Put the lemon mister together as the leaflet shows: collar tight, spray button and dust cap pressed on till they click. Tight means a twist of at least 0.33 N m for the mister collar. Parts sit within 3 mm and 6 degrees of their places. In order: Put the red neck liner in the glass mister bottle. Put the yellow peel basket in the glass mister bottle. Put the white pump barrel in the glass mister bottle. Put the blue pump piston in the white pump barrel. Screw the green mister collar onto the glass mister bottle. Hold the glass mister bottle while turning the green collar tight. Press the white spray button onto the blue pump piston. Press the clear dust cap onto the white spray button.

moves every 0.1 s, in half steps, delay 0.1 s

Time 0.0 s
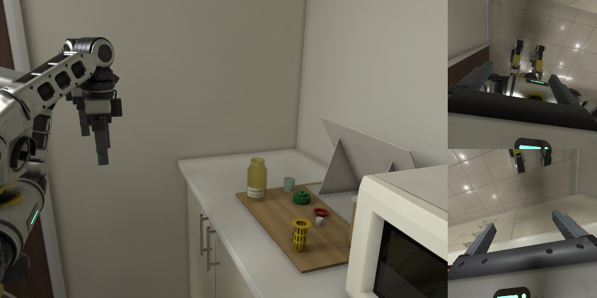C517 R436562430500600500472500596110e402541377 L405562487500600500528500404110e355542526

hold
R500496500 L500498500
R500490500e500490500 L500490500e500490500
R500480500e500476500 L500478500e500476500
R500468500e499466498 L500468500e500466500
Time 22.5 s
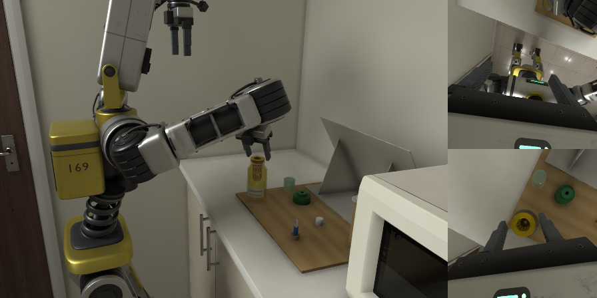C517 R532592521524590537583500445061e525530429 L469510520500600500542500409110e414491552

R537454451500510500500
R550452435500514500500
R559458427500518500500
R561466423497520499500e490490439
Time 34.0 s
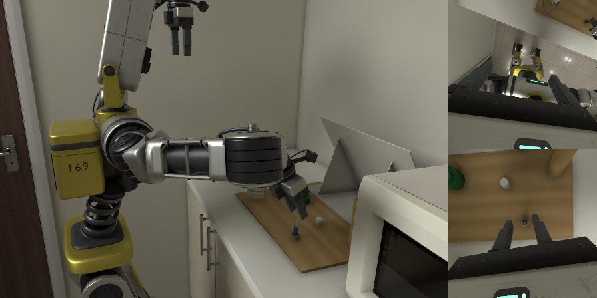C517 R553610457539590519545500410038e515545378 L469510520500600500542500409110e414490552

R500540500
R500538500
R500524500
R500512500
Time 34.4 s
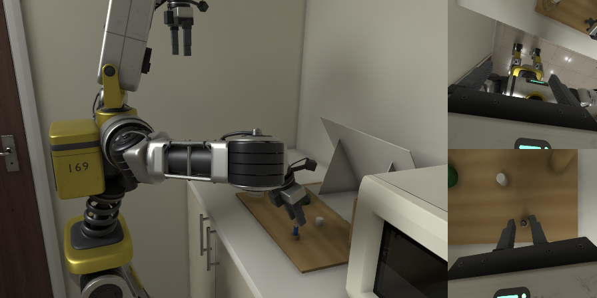C517 R553617457539590519544500410028e516547378 L469510520500600500542500409110e414490552

hold
hold
hold
R498498501500500500472
hold
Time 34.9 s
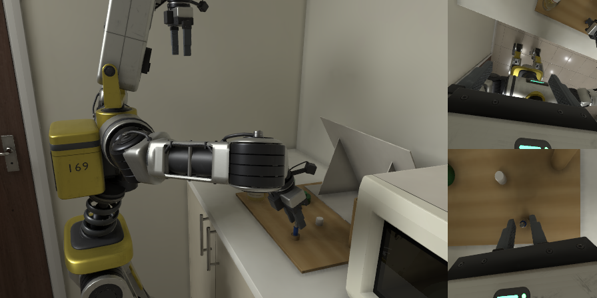C517 R553618457539590519544500410028e516548379 L469510520500600500542500409110e414490552

R500500500
hold
R499488503
R497464507500498500500
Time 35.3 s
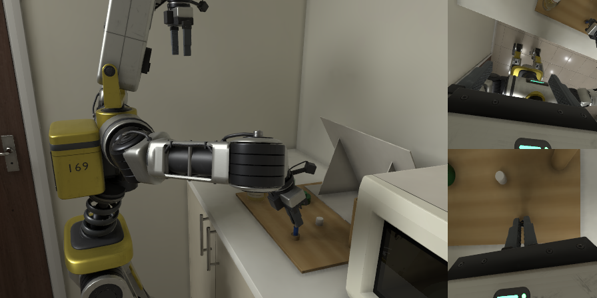C517 R552617457539590519544500410007e516547379 L469510520500600500542500409110e414490552

R491446523500494500500
R479438543500490500500
R470434559500486500500e513458537
R463432571500482500500e515452548
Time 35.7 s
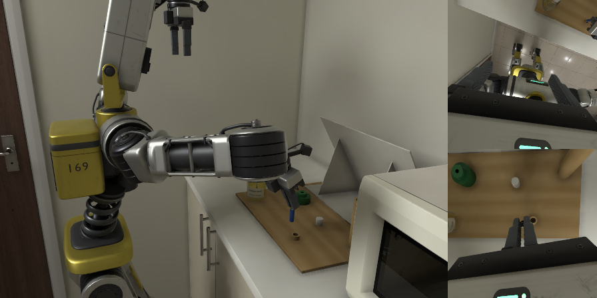C517 R548604465538590522551500414007e517541383 L469510520500600500542500409110e414491552

R459436576500478500500e516456552
R456438578500476500500e514460556
R455442581501476502500e510460558
R455444583501474502500
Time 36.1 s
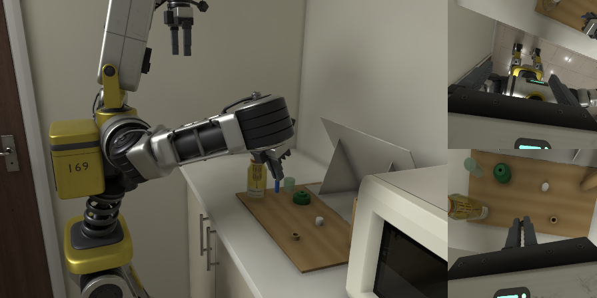C517 R539590482533590528565500424007e520531395 L469510520500600500542500409110e414491552

R458448588500474500500
R462452591502476499500
R469456593502478499500
R477462595500480500500e501478584
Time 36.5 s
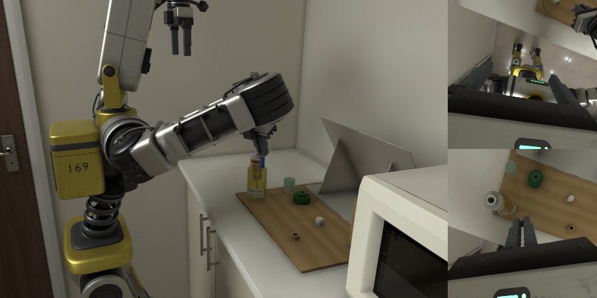C517 R531579502528590534578499437007e522525412 L469510520500600500542500409110e414491552

R488472585501484502500e497484574
R500482565503490501500e498494554
R504490538502494499500e501502533
R504496517
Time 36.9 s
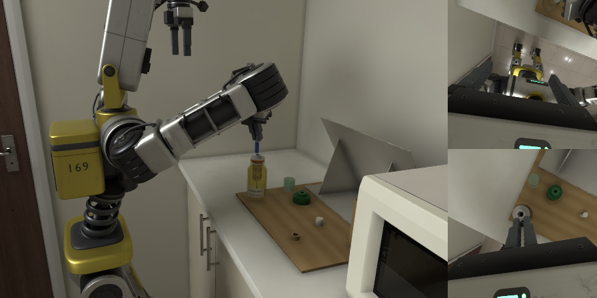C517 R529575517524590536583500444007e522523425 L469510520500600500542500409110e414491552

R502498506
hold
hold
hold
R502502506
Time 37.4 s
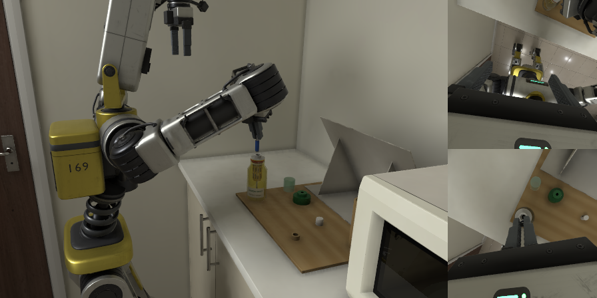C517 R530574518524590536583500445007e522523426 L469510520500600500542500409110e414491552

R504506514
R506508516
R505510511
R502512506
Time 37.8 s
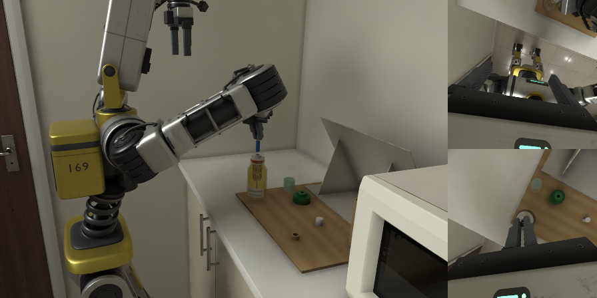C517 R531576520524590536583500445007e522524429 L469510520500600500542500409110e414491552

R499514503
R501514502
R500514500
R500520500
